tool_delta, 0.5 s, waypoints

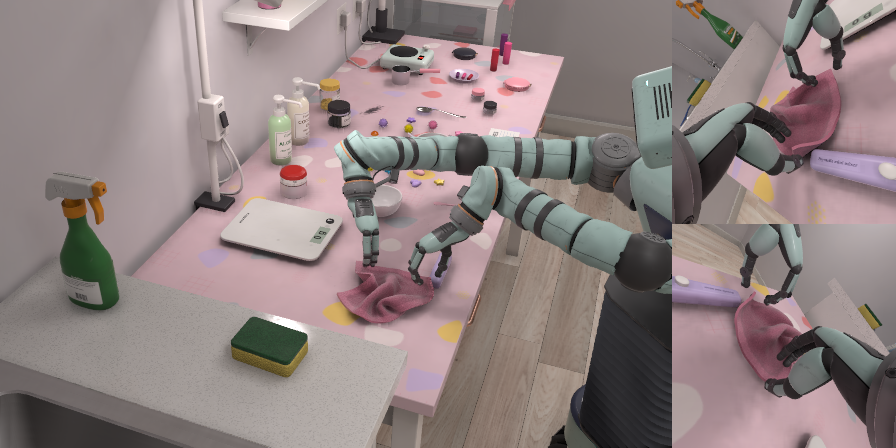R 71 882 1197, 1 100 -10, 10 -10 -99, 30, tips 13 18 104, 18 61 105, 4 60 105. L 180 870 1124, -6 100 -3, 92 7 40, 30, tips 13 -18 104, 18 -60 105, 4 -61 106. Camera 917, 0 56 83, 100 -1 0

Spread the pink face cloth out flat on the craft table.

R500498530500500500499t500500500i500499500m500499500 L500498524500500500501t500501500i500500500m500500500
